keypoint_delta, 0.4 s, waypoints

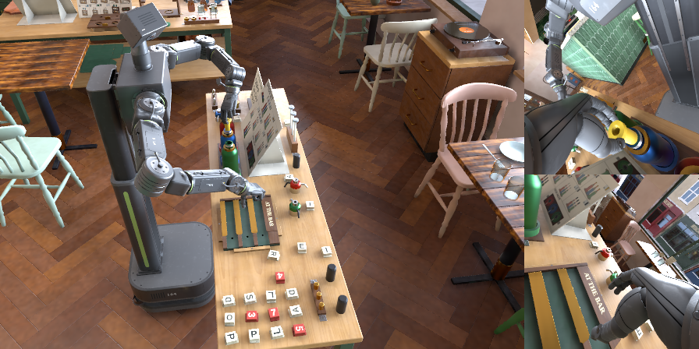R -46 1162 1158, 0 100 1, 80 -1 60, 62, tips 13 2 105, 20 77 105, 5 77 105, -8 34 55, -18 33 50. L -159 1064 1570, 1 100 -1, 29 1 96, 22, tips 13 -21 104, 20 -57 105, 5 -55 105, -8 -36 47, -18 -35 42. Base. Camera 1312, 0 66 75, 100 1 0

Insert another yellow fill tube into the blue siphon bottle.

R500500500496500497504500502t500500500i500500500m500500500r500500499l500500500 L500540500495500486504501514t501485496i499507498m500507497r500501500l500500500 B500500500
